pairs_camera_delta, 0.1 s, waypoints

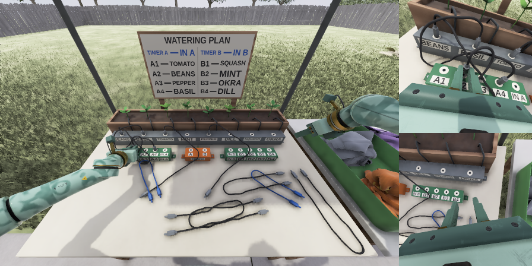R 425 2 550, -16 30 94, 94 -24 24, 34. L -327 74 659, -4 -23 97, 100 -2 3, 13. Base. Head 0 43. Camera 574, 0 -73 -68

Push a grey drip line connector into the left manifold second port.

R: position x=+0 y=-1 z=+0 | L: position x=-6 y=+3 z=+3 rotation rx=-1.1 ry=-0.3 rz=+0.1 grip=-13 | base forward=+0 left=+0 turn_left=+0.0 | head pan=-0.4 tilt=+0.1
